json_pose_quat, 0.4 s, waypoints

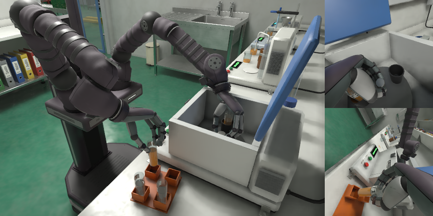R 621 -312 132, 45 1 -89, 8 100 5, 22, tips 15 24 139, 21 62 141, 4 60 140, -12 56 136, -27 58 121. L 774 -102 96, -5 -40 -91, -99 16 -2, 20, tips 15 -24 139, 21 -59 140, 4 -61 140, -12 -56 136, -27 -59 121. Camera 930 -724 591, -46 71 -53, 84 54 -1
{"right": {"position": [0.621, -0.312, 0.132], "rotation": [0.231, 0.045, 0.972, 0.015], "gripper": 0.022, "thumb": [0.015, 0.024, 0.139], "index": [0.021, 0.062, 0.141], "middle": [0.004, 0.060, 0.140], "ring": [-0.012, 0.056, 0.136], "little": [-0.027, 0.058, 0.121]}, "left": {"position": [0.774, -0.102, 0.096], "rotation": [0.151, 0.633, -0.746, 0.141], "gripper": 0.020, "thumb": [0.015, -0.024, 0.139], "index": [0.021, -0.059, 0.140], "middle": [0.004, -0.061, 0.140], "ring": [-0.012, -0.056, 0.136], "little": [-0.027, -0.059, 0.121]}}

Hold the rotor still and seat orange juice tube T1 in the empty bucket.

{"right": {"position": [0.628, -0.304, 0.237], "rotation": [0.235, 0.041, 0.971, 0.019], "gripper": 0.007, "thumb": [0.016, 0.041, 0.135], "index": [0.020, 0.051, 0.137], "middle": [0.004, 0.055, 0.138], "little": [-0.027, 0.059, 0.121]}, "left": {"position": [0.775, -0.102, 0.096], "rotation": [0.153, 0.637, -0.743, 0.140], "gripper": 0.006, "thumb": [0.016, -0.038, 0.136], "index": [0.021, -0.053, 0.138], "middle": [0.004, -0.055, 0.138]}}
